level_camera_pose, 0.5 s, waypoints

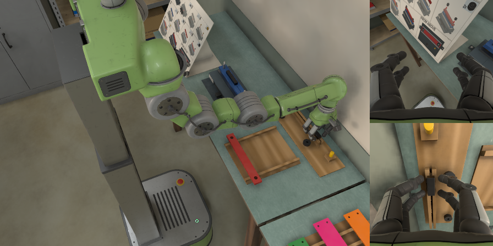R 430 1103 795, 0 100 0, -94 0 -35, 27, tips 18 -22 146, 18 21 146, -18 21 146, -18 -22 146. L -126 1043 1159, 25 62 75, 95 0 -32, 101, tips 18 59 146, 18 -58 147, -18 -58 146, -18 59 147. Base. Camera 1999, -6 78 62, 100 8 0
R607776449500600500406500465027t500500500i500500500m500500500r500500500 L468761540525562575595500468101t500500500i500500500m500500500r500500500 B500500500

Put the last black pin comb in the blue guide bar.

R607776449500600500406500465012t500508500i500492500m500492500r500508500 L468761540526561575595500468101
